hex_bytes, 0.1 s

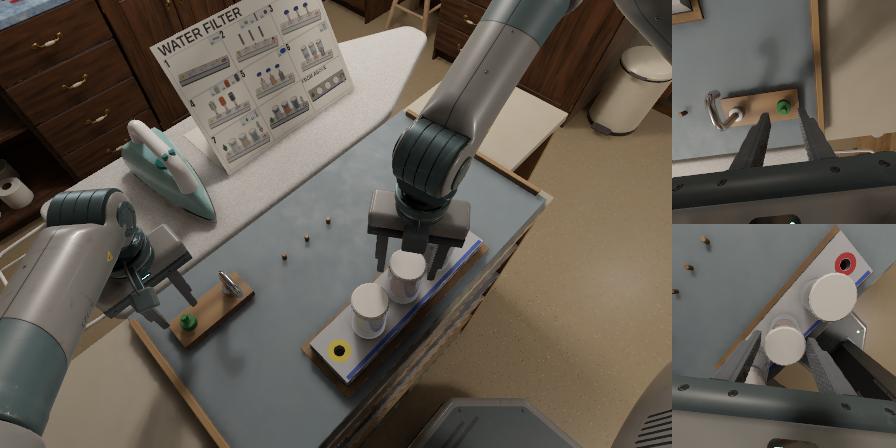R 95 608 316, 0 100 0, 98 0 -20, 70. L -284 636 260, 0 100 0, -71 0 -70, 43. Base. Camera 738, -3 83 55, 100 3 0

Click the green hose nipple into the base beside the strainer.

83D7F2728800800800747800800800800800800AA9800800800
